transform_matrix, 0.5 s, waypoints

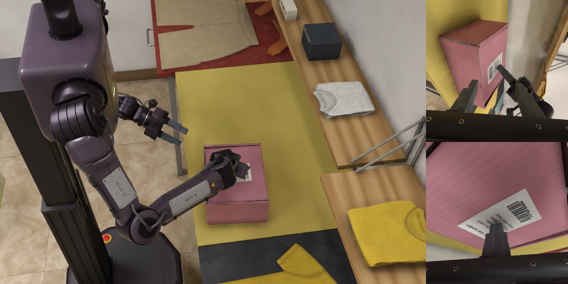R 482 -22 135, 30 45 -84, -83 56 1, 0. L 309 103 199, 83 -42 -37, 37 -10 93, 60. Base. Camera 272 -982 1397, 9 65 -75, 99 -14 -1
right matrix: -0.481 -0.825 0.297 0.482 -0.691 0.565 0.451 -0.022 -0.540 0.012 -0.841 0.135; gripper: 0.000
left matrix: 0.430 0.365 0.826 0.309 0.900 -0.098 -0.425 0.103 -0.074 0.926 -0.371 0.199; gripper: 0.060
base: 0.000 0.000 0.000

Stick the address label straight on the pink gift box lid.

right matrix: -0.480 -0.825 0.298 0.448 -0.691 0.565 0.451 -0.020 -0.540 0.011 -0.841 0.140
left matrix: 0.430 0.365 0.826 0.307 0.900 -0.099 -0.424 0.103 -0.073 0.926 -0.371 0.199
